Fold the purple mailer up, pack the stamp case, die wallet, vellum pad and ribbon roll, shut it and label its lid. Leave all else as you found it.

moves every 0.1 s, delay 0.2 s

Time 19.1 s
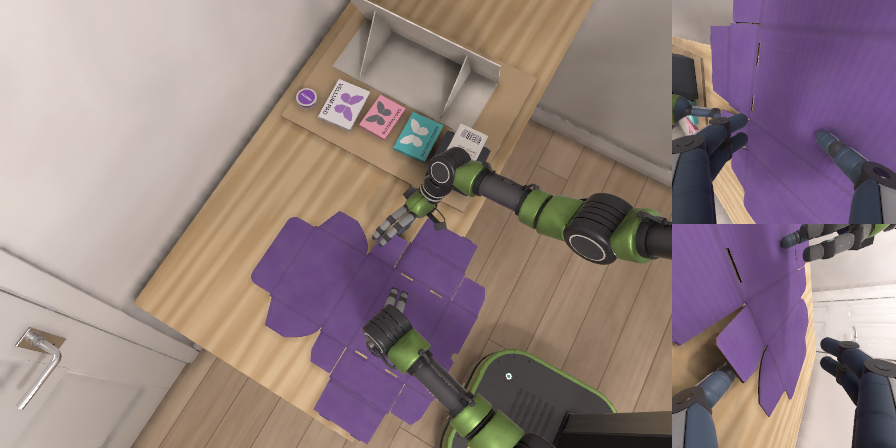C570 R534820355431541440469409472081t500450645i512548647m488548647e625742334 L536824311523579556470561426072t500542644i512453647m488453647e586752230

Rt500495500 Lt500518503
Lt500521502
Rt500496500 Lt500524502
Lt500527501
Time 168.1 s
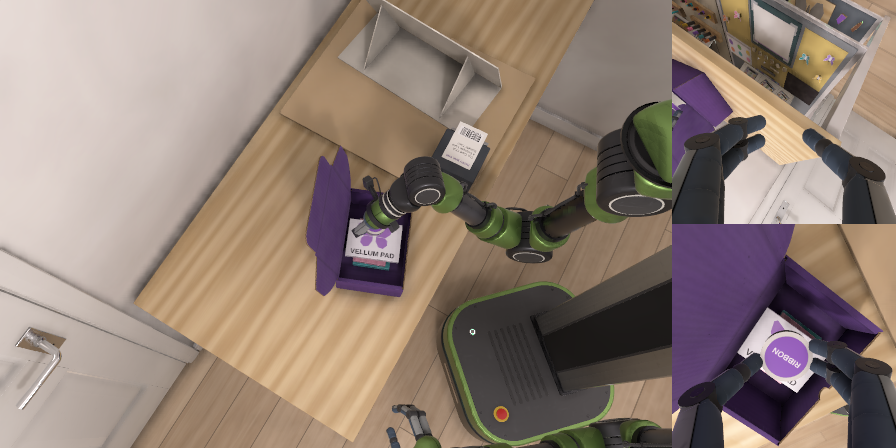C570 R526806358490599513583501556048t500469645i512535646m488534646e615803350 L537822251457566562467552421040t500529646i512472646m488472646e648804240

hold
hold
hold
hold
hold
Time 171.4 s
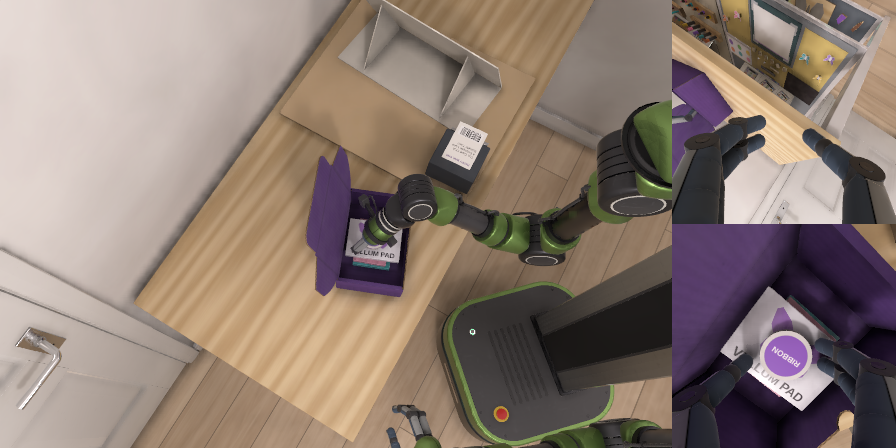C570 R527819355491599512580500559069t500457645i512541647m488544646e622804348 L537822251457566562467552421040t500529646i512472646m488472646e648804240

Rm500503501
R502499500
R502488500m500502501
R501474500m500501501
R501462500m500496500
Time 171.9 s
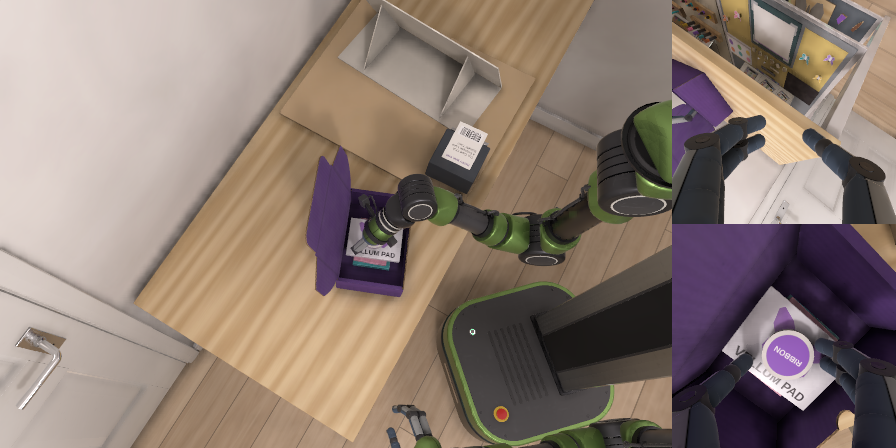C570 R527819355491599512580500559070t500457645i512541647m488547647e621804348 L537822251457566562467552421040t500529646i512472646m488472646e648804240

R501460500m500494500
R501471500m500494499
hold
hold
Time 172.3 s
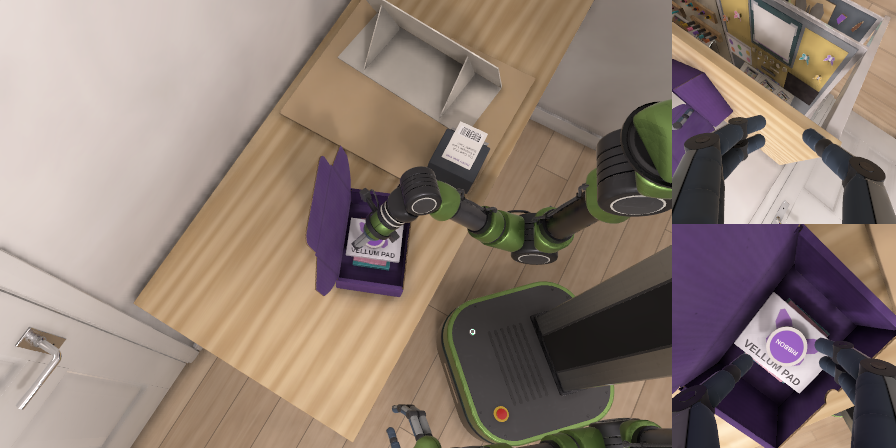C570 R527809355491599512580500560069t500457645i512541647m488545647e616803349 L537822251457566562467552421040t500529646i512472646m488472646e648804240

R501498500
hold
hold
R500500505508490502500t500509501i500492500m500492500 L492494509502500499500t500497499i500502500m500502500
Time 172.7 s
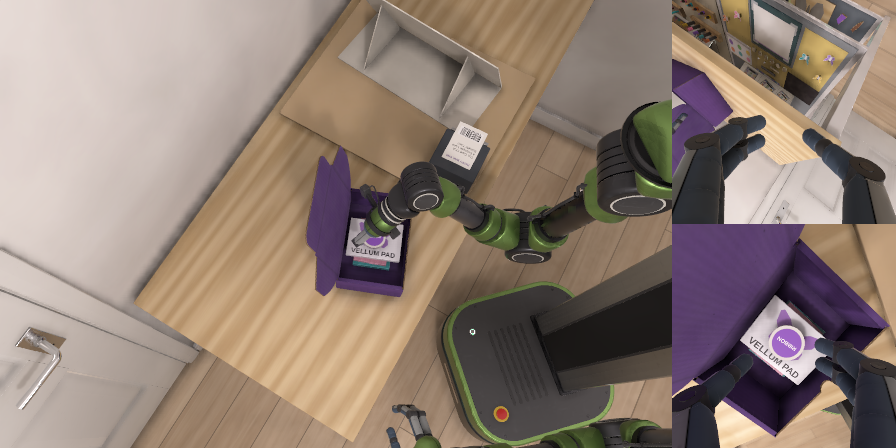C570 R527805355491599512580500559067t500457645i512541647m488542647e614803350 L537822251457566562467552421040t500529646i512472646m488472646e648804240

R499500510516480504500t500512501i500488500m500488500 L484489518504500497500t500486496i500510498m500510498
R497500513522472506500t500512500i500488500m500488500 L476485525506501496500t500495499i500504499m500503499
R496499513523469507500t500504500i500497500m500497500 L473485526506501495500t500486496i500512497m500511497
R494497511523469507500t500505499i500496499m500496499 L472486526506501495500t500506502i500497501m500497501
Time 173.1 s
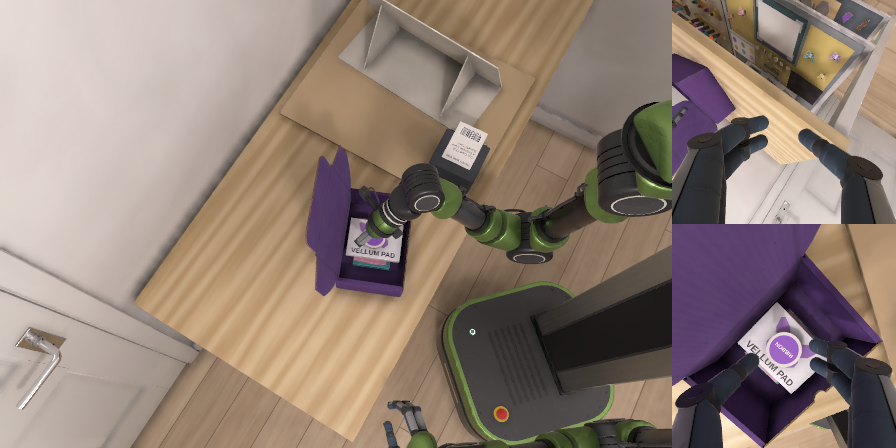C570 R526805357486597521572495570050t500466646i512533647m488534647e614803349 L534820255459565563468555423027t500521643i512477646m488477646e645803240

R494496508522468506500t500504500i500496500m500497500 L472487526506500495500
R493495504522468506500t500505500i500495500m500495500 L472487526506500495500
R493494501522468506500m500496500 L471487526506500495500
R492493498521468506500t500506498i500496499m500496499 L471487526506500495500
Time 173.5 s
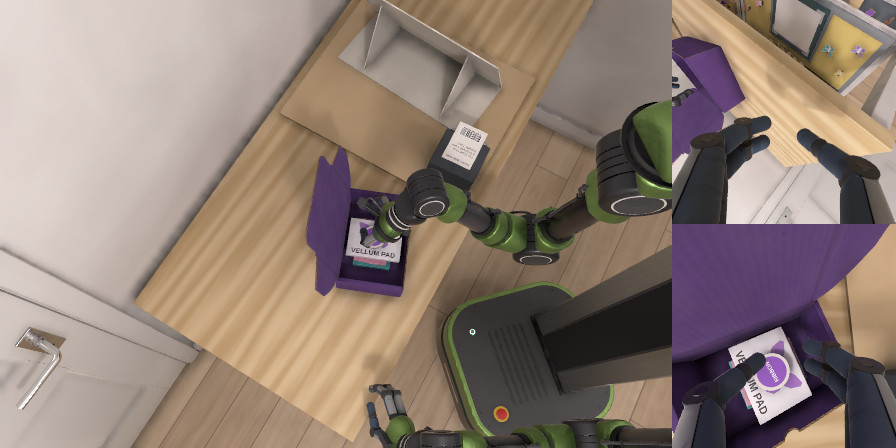C570 R524805361467587537543478588039t500472645i512528647m488529646e618804349 L524815264463563568471562427030t500524645i512477646m488477646e632801240

R492493496521467506500t500501500i500499500m500498500 L471487525506500495500
R492492492520467506500t500499500 L472486525506501495500
R493493489520466506500 L472486526506500495500
R495493486520466505500 L473485526505500495500
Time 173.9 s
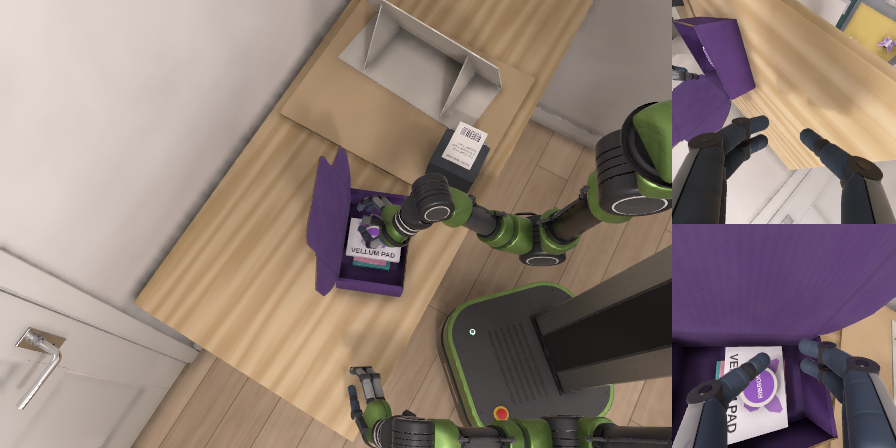C570 R520802361446573541510457590032t500476645i512525646m488525646e622804348 L513811273467560573475569432034t500526645i512475646m488475646e619796242

R496494484519466505500 L474485526505500494500
R498494481519466505500 L474484526505500494500
R499495478518466505500 L474484527505500494500
R501496476518465505500 L475483528505500494500
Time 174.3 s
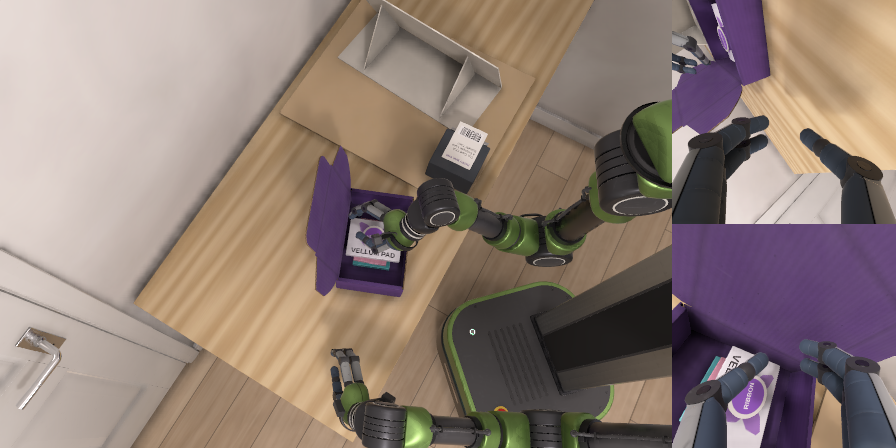C570 R517800356427561531480438576034t500474645i512525647m488525646e625804348 L504806282471557577479575437034t500526645i512475646m488475646e607790244

R503497474517465505500 L477482528505499494500
R506498473517465505500 L478481528506499493500
R509499472516465505500 L479480529506499493500
R512500471516464504500 L481480529506499492500
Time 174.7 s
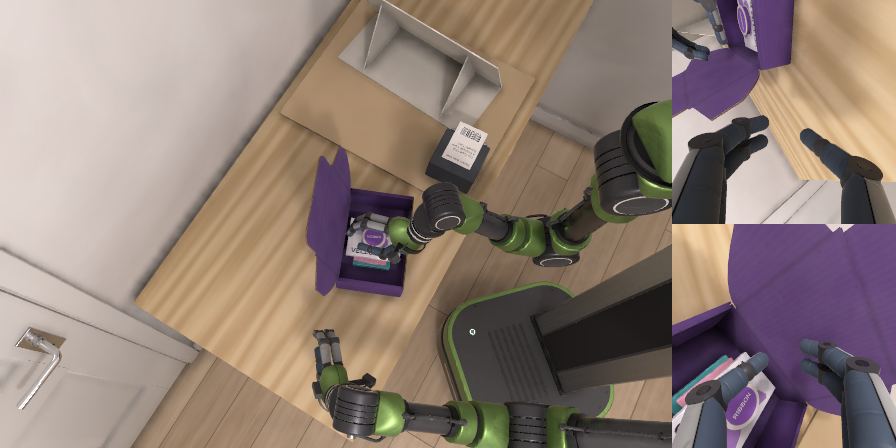C570 R517799347415552510459422548034t500474645i512525647m488525646e629804348 L495801291475554580485580441034t500526645i512475646m488475646e596781247

R515502470516464504500 L483479530505499492500
R518503470515464504500 L485479531505499491500
R521504470515464504500 L488479532506499490500
R524505471514463503500 L493483534506499489500
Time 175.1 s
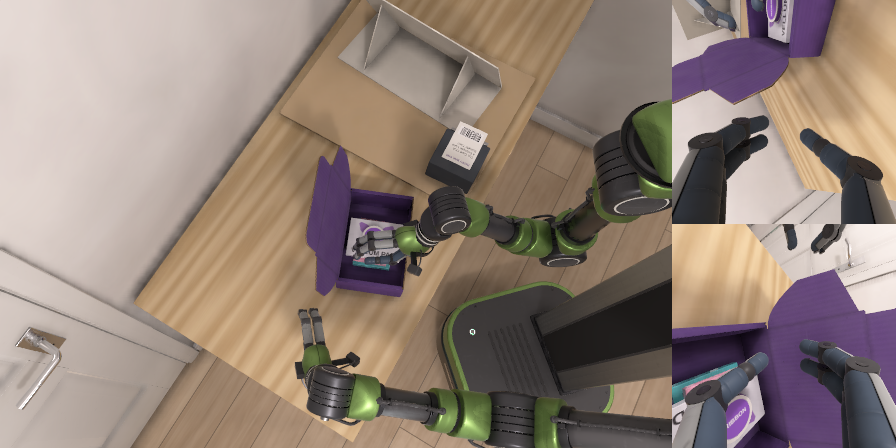C570 R521799337414548483450414512034t500474645i512525647m488525646e633804347 L488794302479551584494585447034t500526645i512475646m488475646e586770251

R525506473513465503500 L499486534506498489500
R519510481509475502500 L502491525504499492500
R511514490 L503495514
R505516497 L504498515501500498500
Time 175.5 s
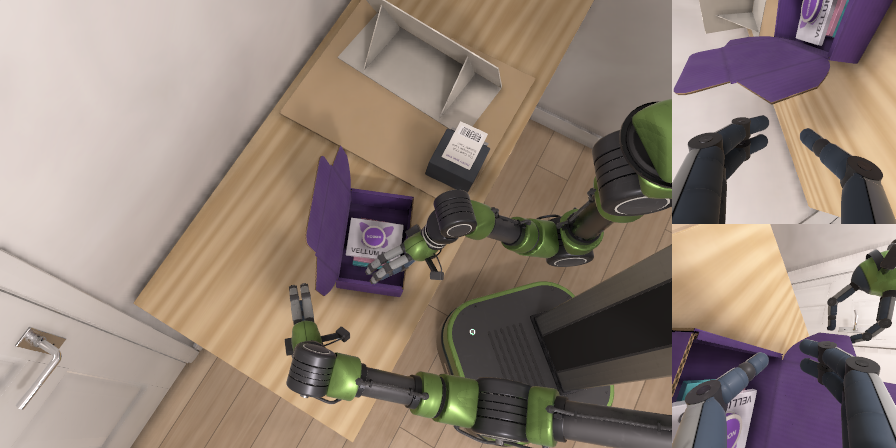C570 R529801327425549457456413478034t500474645i512525647m488525646e636804348 L485789313484547587505588453034t500526645i512475646m488475646e578759256

R503515499 L506499522
R502514501 L507499529
R503514501 L508499532
R503515501 L508499533
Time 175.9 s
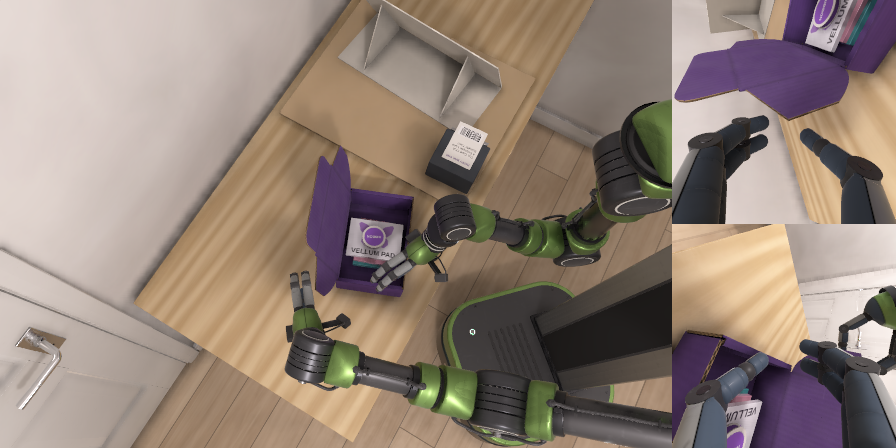C570 R531806326428550453458413473033t500474645i512525647m488525646e640803348 L486788320486547587508589454034t500526645i512475646m488475646e577756259

R502518501t500496501 L508499531
R501518501t500492501 L516496522
Rt500488501 L524493510
R500515500t500485501 L532492501498502500500
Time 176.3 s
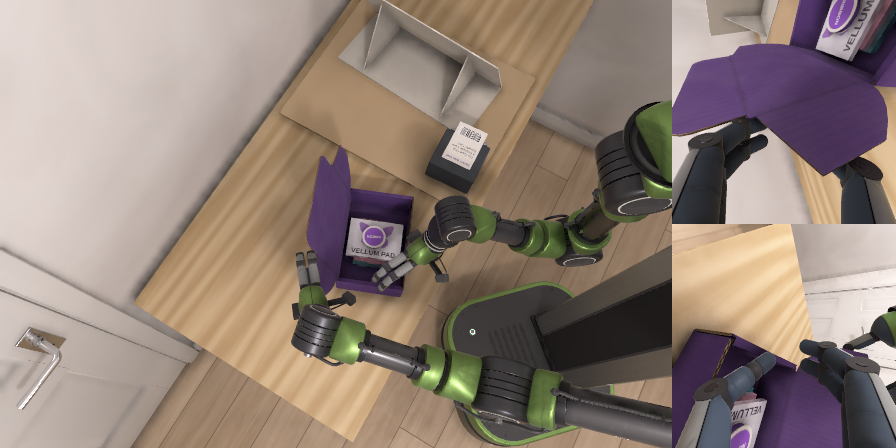C570 R531808326428552454456415471025t500483645i512525647m488525646e640803348 L489788331485546587508589454034t500526645i512475646m488475646e578754265

Rt500483501 L534491497496504500500
Rt500481501 L536493497493504499500
Rt500480501 L536497498492503499500
R500515501496499505500t500479501 L536502499491502498500
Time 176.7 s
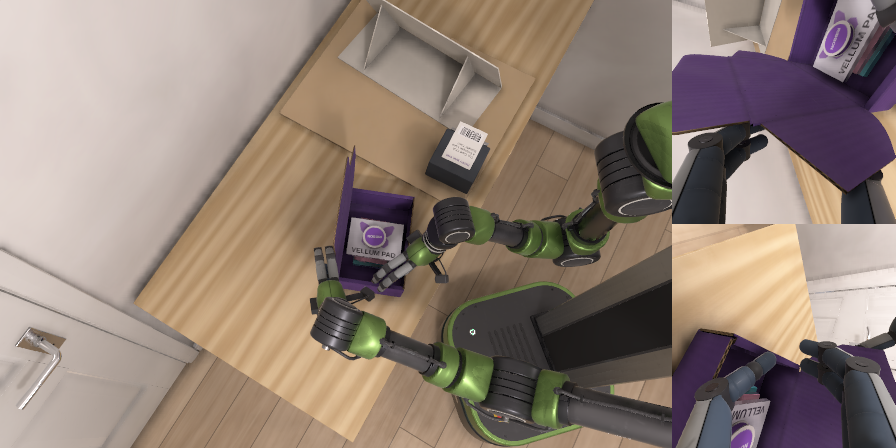C570 R532808326429555455454416470025t500482645i512525647m488525646e639804348 L500785331487549586507587452034t500526645i512475646m488475646e584764265

R500515501t500477501 L534505498491501498500
R500515501t500476501 L524505499
Rt500475501 L510503500
Rt500474501 L490499500501500500500
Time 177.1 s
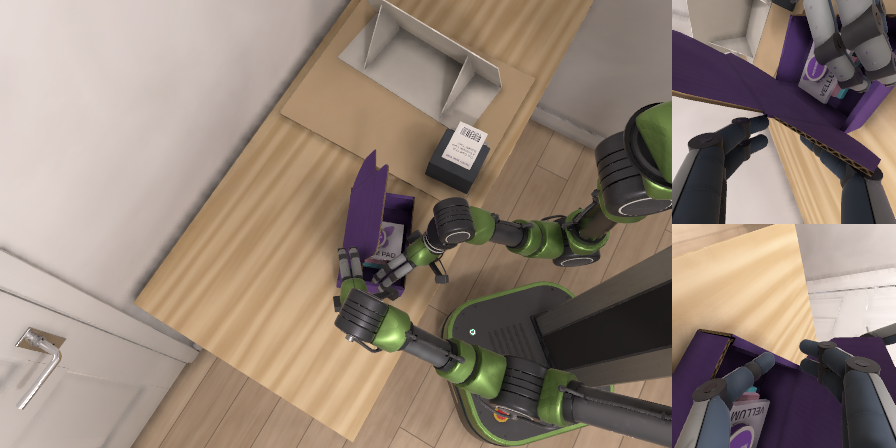C570 R532808326429554455455416470027t500481644i512525647m488525646e639804348 L512786330490558581507582443034t500526645i512475646m488475646e590771266

R500514501t500473501 L474495500505500500500
R499506500t500472501 L464495497507499501500
R498497500t500472501 L463497496507499501500
R499495500t500472501 L473498496
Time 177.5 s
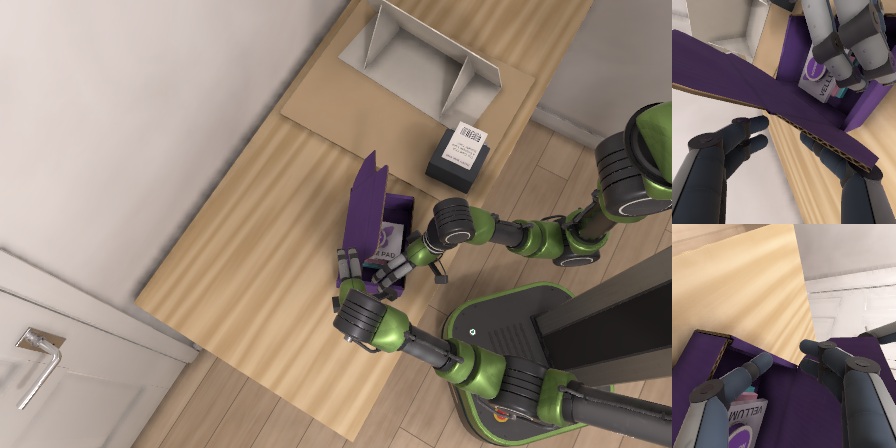C570 R531808326429554455455416470029t500478644i512525647m488525646e638804348 L509785330490556582507583444034t500526645i512475646m488475646e589770266

Lt500500501
Rt500478502
Rt500482502 L501499499501500500500
Rt500484502 Lt500500499
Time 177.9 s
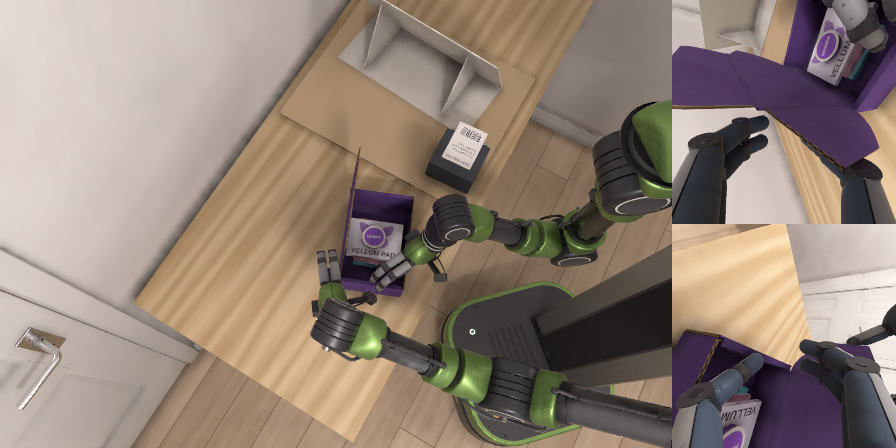C570 R530805325428551453457414472040t500468644i512525647m488525646e638804348 L500785329489552585507586449034t500526646i512475646m488475646e584764265

Rt500486502 Lt500500499
Rt500487502
Rt500488502
Rt500489502
Rt500490502 L501500498
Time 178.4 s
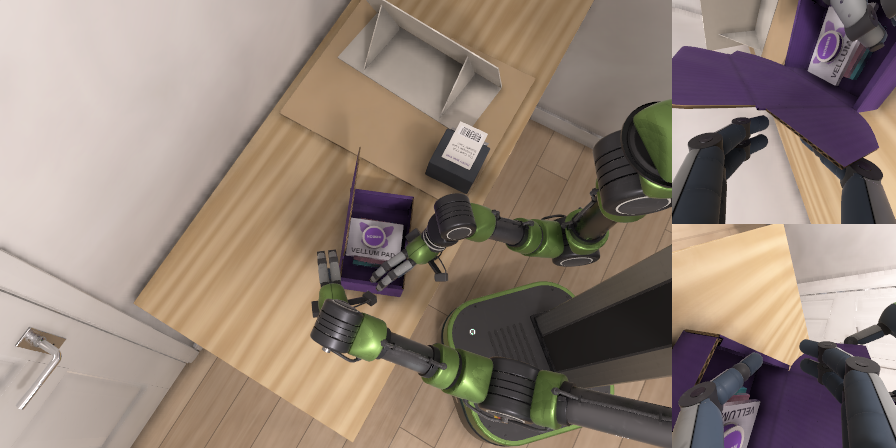C570 R530805326427550452458413473040t500468646i512525647m488525646e639804348 L500785329490551585507586449034t500526645i512475646m488475646e584764265

Rt500491502
Rt500491501
Rt500492501
Rt500493501
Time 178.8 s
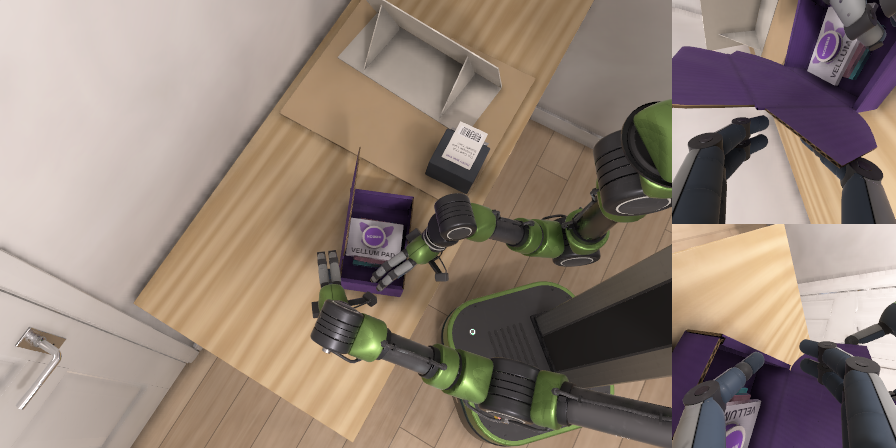C570 R531805326428550452458413472038t500469647i512525647m488525646e639804348 L500785328489551585507586449034t500526645i512475646m488475646e584764264

Rt500493501
Rt500494501
R500497499t500495501 L497499493
R500488499 L491499481501500500500
R500484499t500496500 L487499468
R501486499t500502499 L488499459
Rt500507498 L493499463
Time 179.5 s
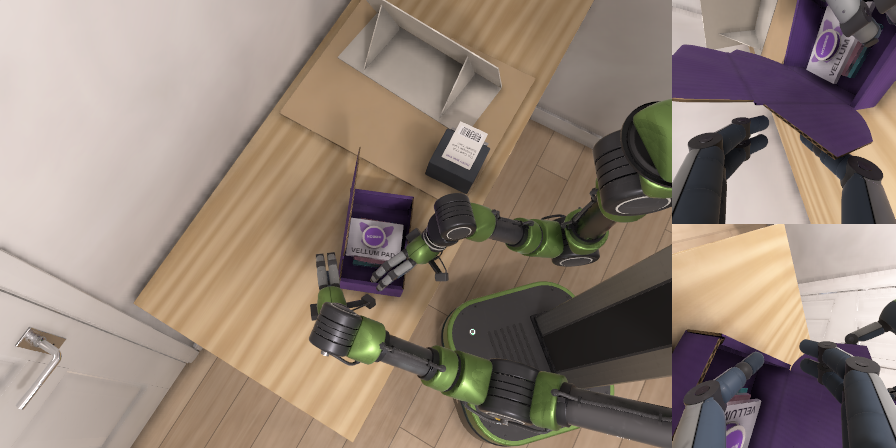C570 R531805326428550453458414472040t500467647i512525647m488525646e639804348 L499785326489551585507586449034t500526645i512475646m488475646e583764263

Rt500507499 L498499476
hold
R501500500
hold
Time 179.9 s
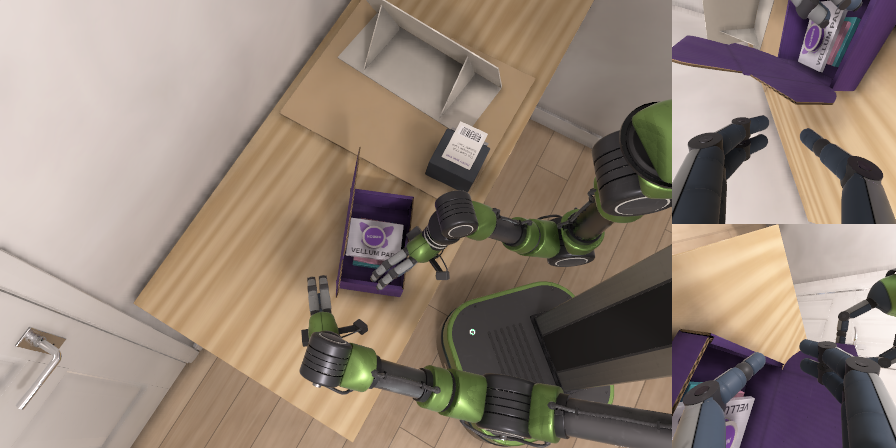C570 R530801325428550453458414472036t500472646i512525647m488525646e637804348 L495785314490550586507586450034t500526645i512475646m488475646e582764258

hold
hold
L501499499
hold
R501500499 L501498499
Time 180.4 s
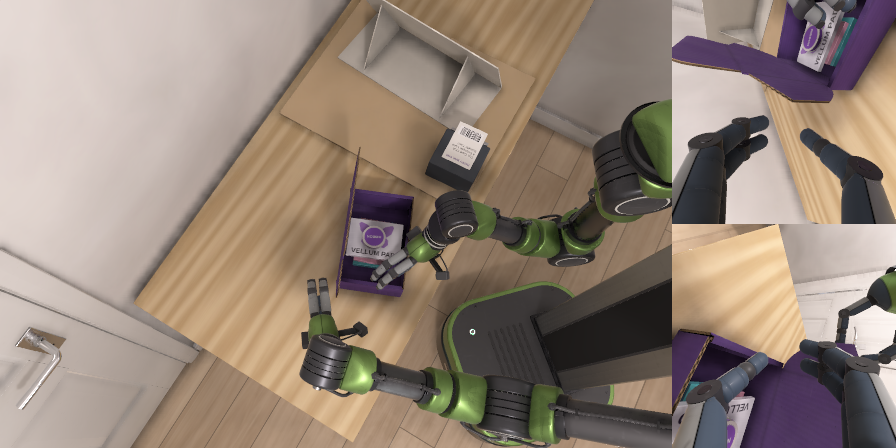C570 R530801326428550453458413473034t500474646i512525647m488525646e637804348 L495785314490550586507586450034t500526645i512475646m488475646e582764257

hold
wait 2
R498495489499500502500 L502475495500500509500
R495490480498499503500 L503450491499500518500
R493487472498499504500 L508432487498500524500
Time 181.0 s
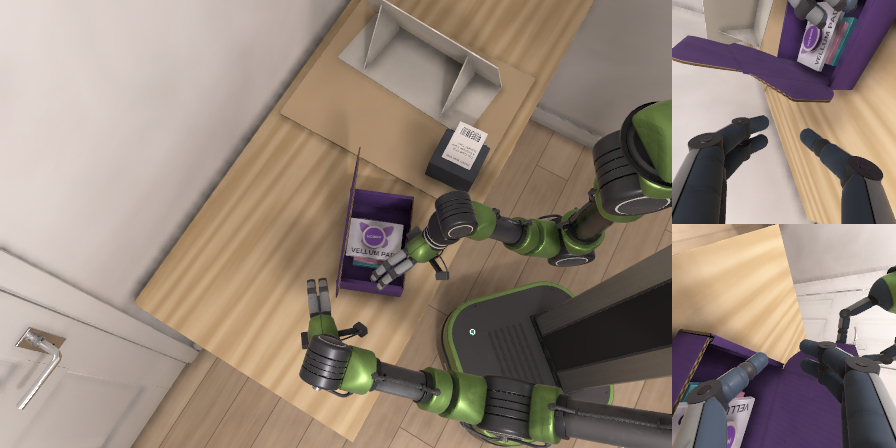C570 R530801325428550453458413473034t500474646i512525647m488525646e637804348 L495784314489550586506586450034t500526645i512475646m488475646e582764257

R492487471497499505500 L514428486498499525500
R490494472497499505500 L520428484498498524500
R488501474496498505500 L525431483499498524500
R487507476496498505500 L530433482499498524500
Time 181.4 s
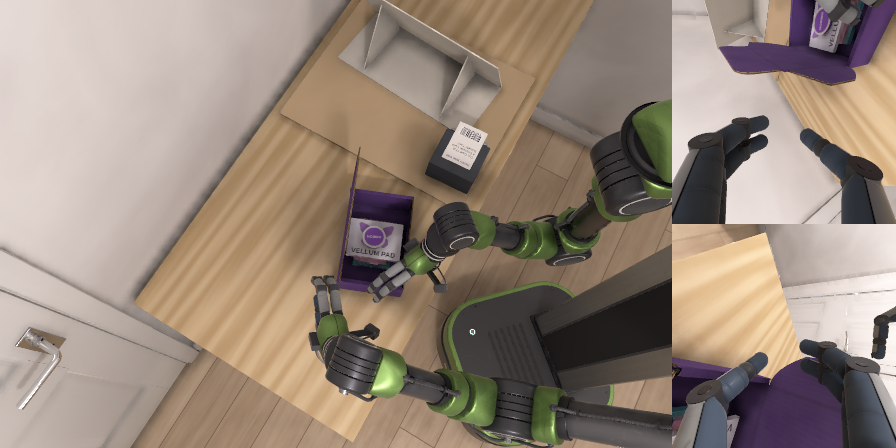C570 R527798317426545451462411475034t500474646i512525647m488525646e634804348 L497762310475548584484584448034t500526645i512475646m488475646e584767257

R488508478496498505500 L533439482499498522500
R492506484 L526457487500498515500
L515477493
hold
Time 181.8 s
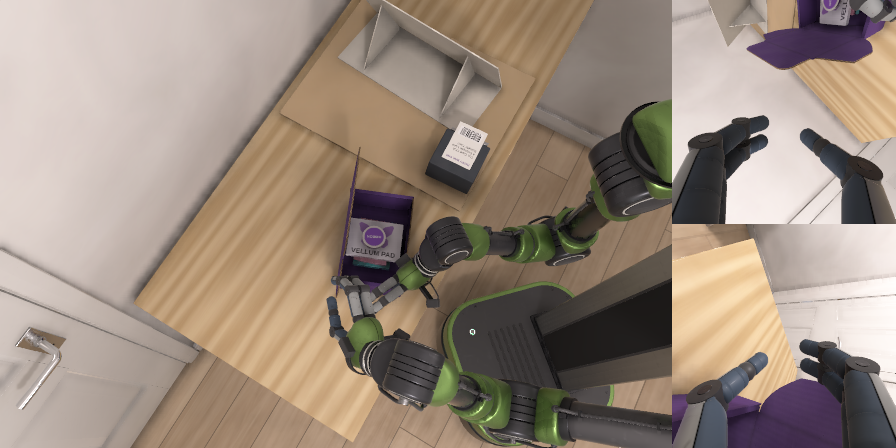C570 R523800308425539447468408478034t500474646i512525647m488525646e633804348 L506740304461541582464575445034t500526645i512475646m488475646e587771256

L502499499500500501500
hold
hold
hold
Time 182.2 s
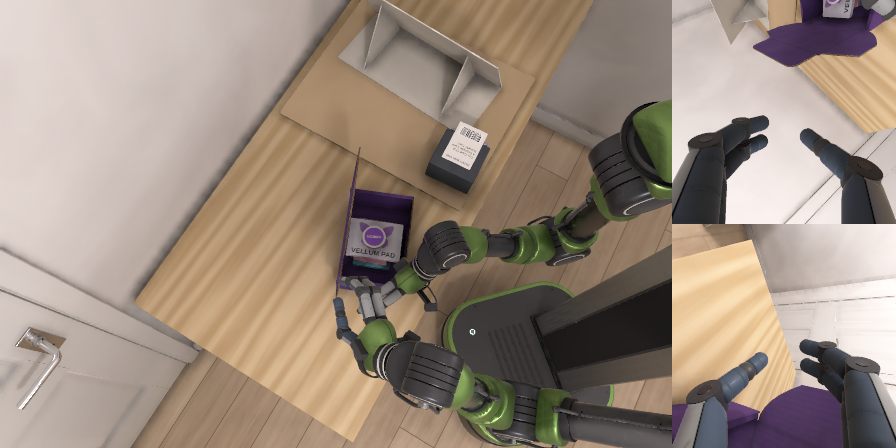C570 R522800307424538447469408478034t500474646i512525647m488525646e633804349 L508737303459539582461574445034t500526645i512475646m488475646e588772256

hold
L501499500
R501496500e500496500 L501496500e499496499
R501491500e500491500 L501490499e499490499
R501483500e500484500 L501483499e500483499
R502477499e499478500 L502476499e499477499
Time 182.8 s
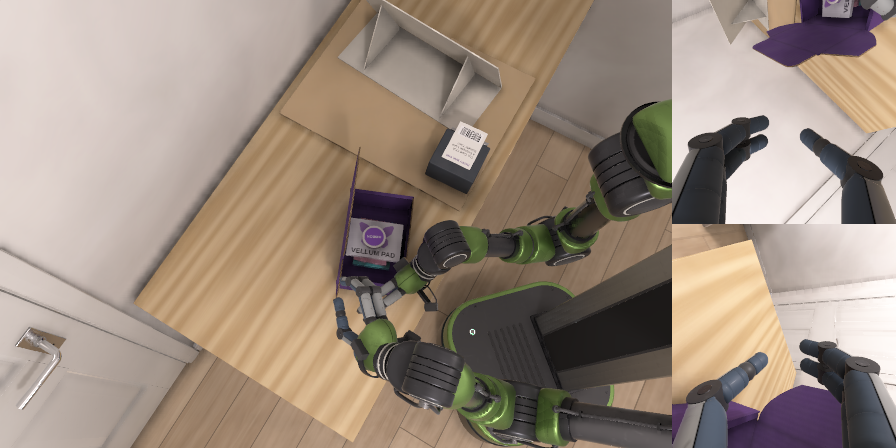C570 R522800307424538447469408478034t500474646i512525647m488525646e633804348 L509737303459539582461574445034t500526645i512475646m488475646e588772256

R502470499e497475499 L502470500e498472500
R501468499e496474499 L502468500e497470500
R501469500e497474499 L501470500e498471500
R501472500e498474500 L501472499e499473499
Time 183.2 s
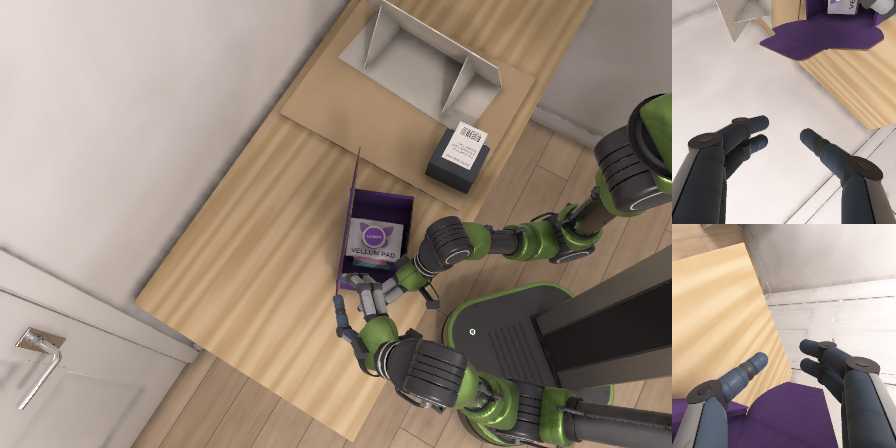C570 R522793307424538447469407478034t500474646i512525647m488525646e633797348 L509730303459539582461574445034t500526645i512475646m488475646e588765256

R501473500e499474500 L501473499e499473499
R501473499e499474500 L502472499e499473499
R501472499e499474500 L502472499e499473499
R501472499e499474500 L502472499e499473499
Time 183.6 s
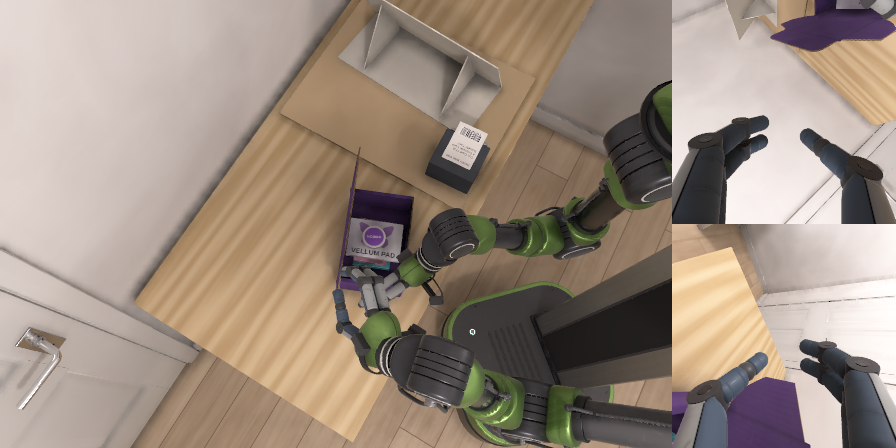C570 R522783307424538447469408478034t500474646i512525647m488525646e632788348 L508720303459539582461574445034t500526645i512475646m488475646e587755256

R501472500e499474500 L501473500e500473499
R501473500e500473500 L501474500e500474499
R501473500e500473500 L501473500e500473499
R501473499e499473500 L502472499e500473499
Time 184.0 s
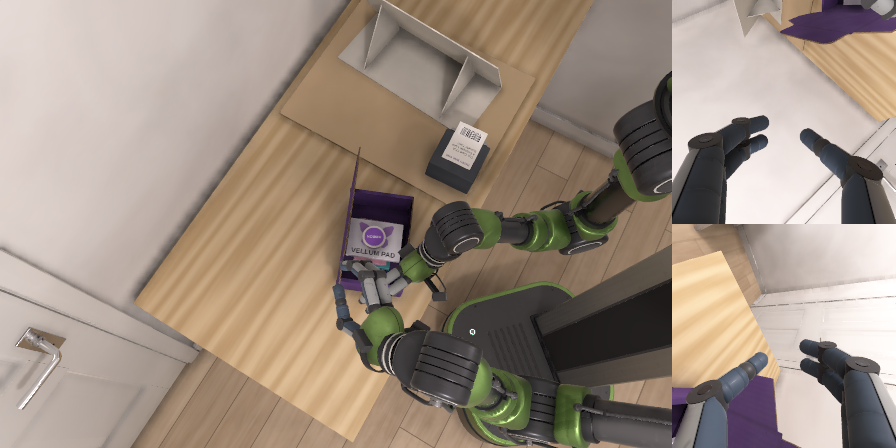C570 R522774307424538447469407478034t500474646i512525647m488525646e632779348 L509710303459539582461574445034t500526645i512475646m488475646e587746256

R501473499e499473500 L502472499e500473499
R501473499e500473500 L502473499e500473499
R502476500e502473500 L501476499e502475499
R502482500e503476501 L501482499e503479499
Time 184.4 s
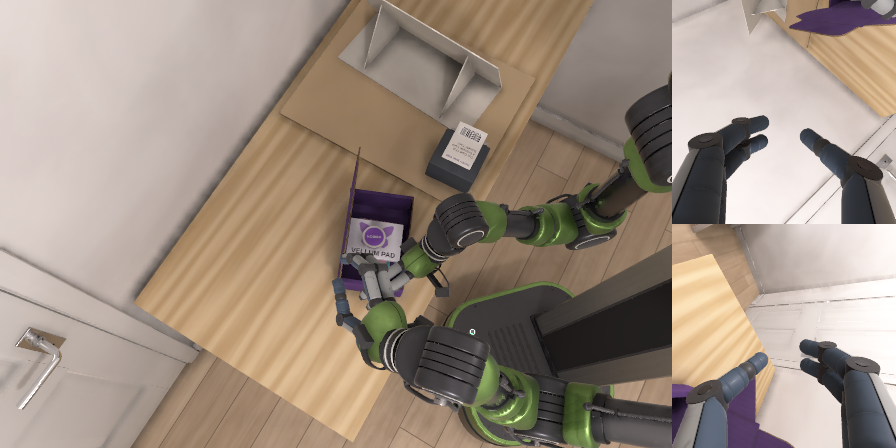C570 R522764307424538447469407478034t500474646i512525647m488525646e632770348 L508701303459539582461574445034t500526645i512475646m488475646e587737256

R502489500e502484500 L502489499e502487499
L502495500
hold
hold
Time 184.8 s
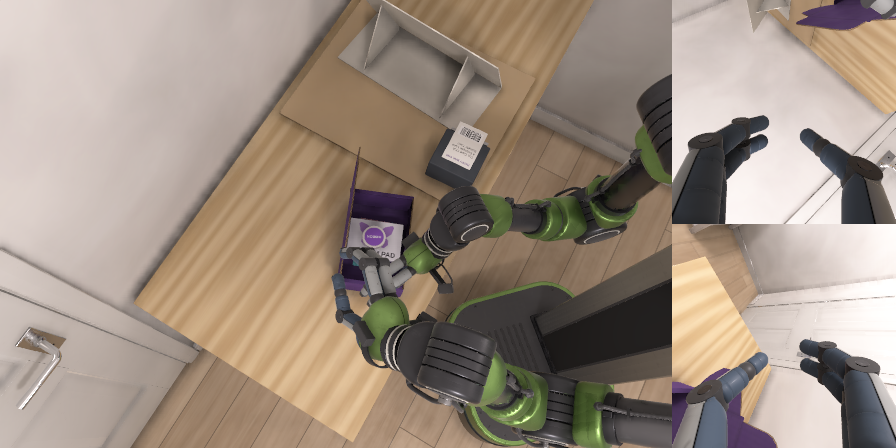C570 R522758307424538447469408478034t500474646i512525647m488525646e633762349 L508695303459539582461574445034t500526645i512475646m488475646e588730256

hold
hold
hold
B497498495
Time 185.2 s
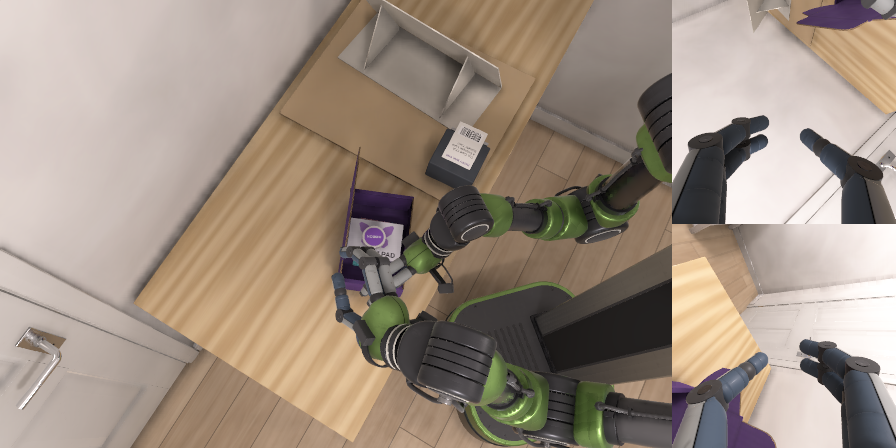C570 R522758307424538447469408478034t500474646i512525647m488525646e634761349 L508695303459539582461574445034t500526645i512475646m488475646e588729256

R501499499 B491494484
B483489470
B476484456
B469479445
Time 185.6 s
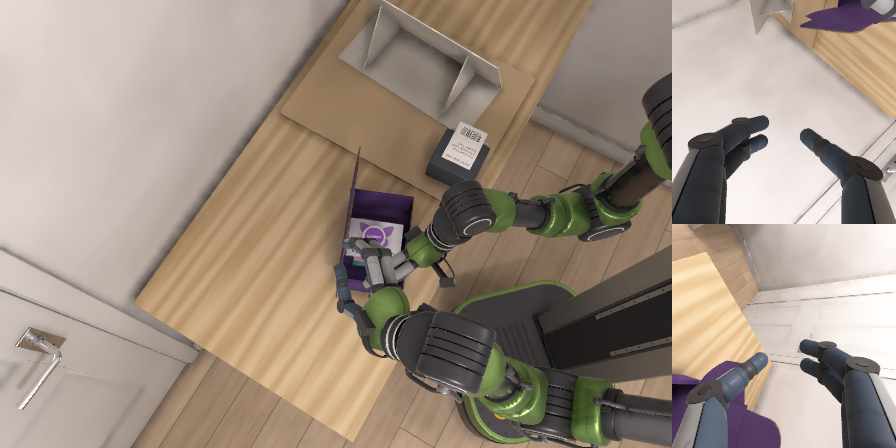C570 R524758313423538449468408479034t500474646i512525647m488525646e636761351 L510695309461539584459574447034t500526645i512475646m488475646e588729259

L504498505 B464476436
B460475431
B459474428
B459475428
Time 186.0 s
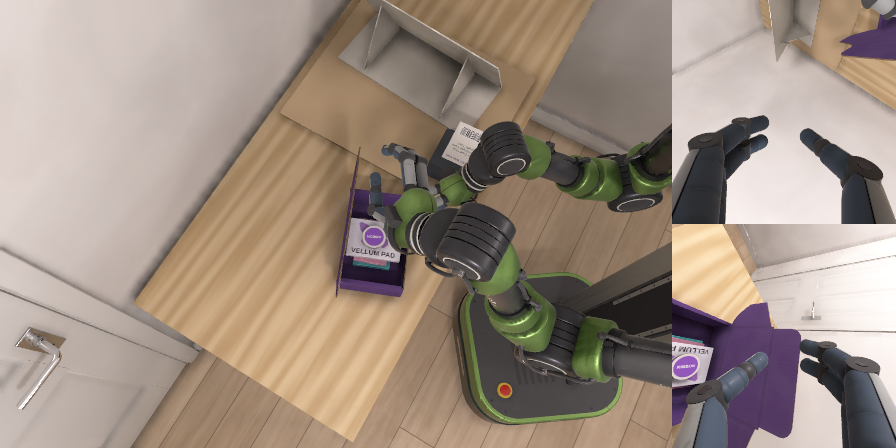C570 R541758350415538463465408485034t500474646i512525647m488525646e655761365 L526694349477539589450574454034t500526645i512475646m488475646e593730283

B462476432
B466479439
B471481448
B477485459
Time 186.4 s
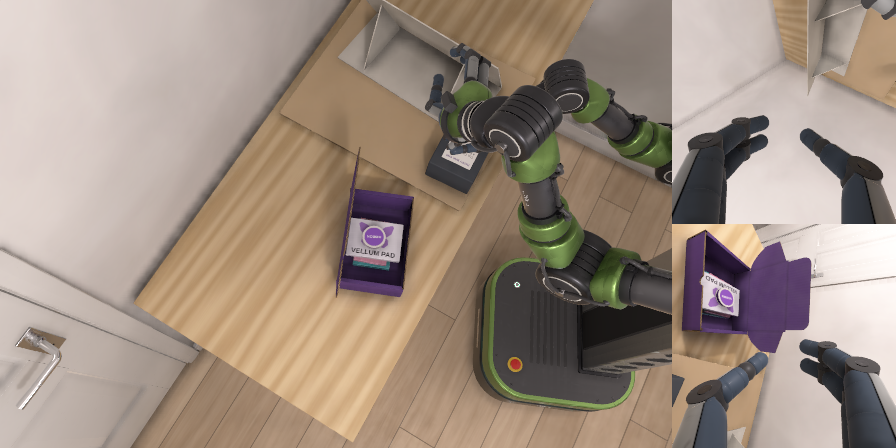C570 R569757389409538482463407493034t500474646i512525647m488525646e684761380 L555694391496539592442574466034t500526645i512475646m488475646e606729312

B485490473
B494496487
hold
hold
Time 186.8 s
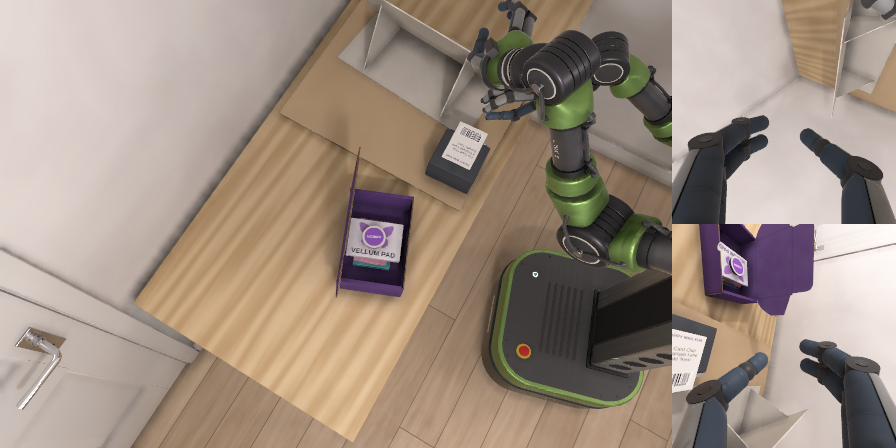C570 R587757407408538492462407497034t500474646i512525647m488525646e702761386 L573694410506539592438574472034t500526645i512475646m488475646e616729328

hold
hold
hold
hold
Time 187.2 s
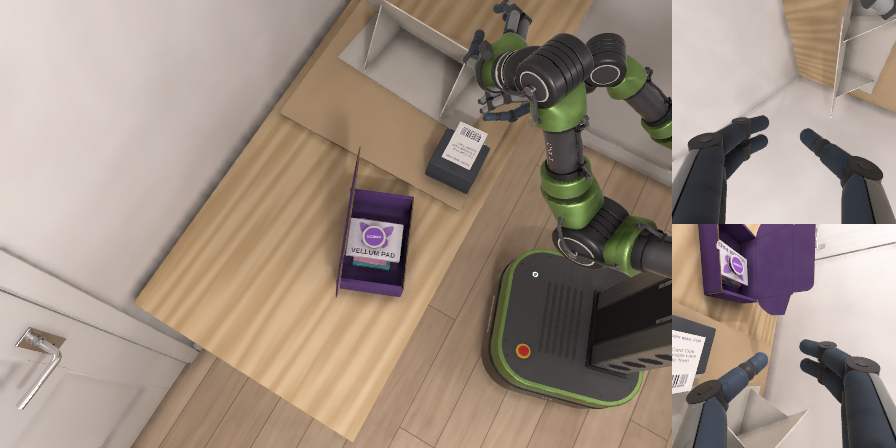C570 R585758406408538492462408497034t500474646i512525647m488525646e702761386 L570695409506539592439574472034t500526645i512475646m488475646e616729328

hold
hold
hold
hold
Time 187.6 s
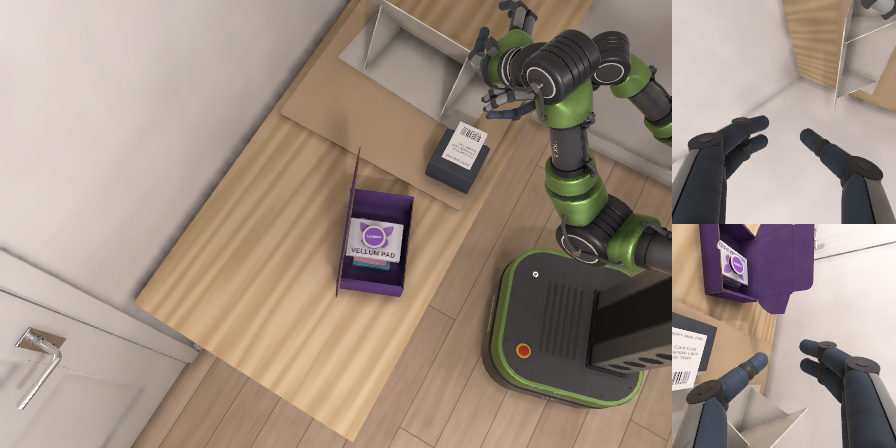C570 R586757406408538492462407497034t500474646i512525647m488525646e703761386 L572694410506539592438574472034t500526645i512475646m488475646e617729329

hold
hold
R493501501498501499500 L486505492501494495500
R484503503495501497500 L469512484502488489500
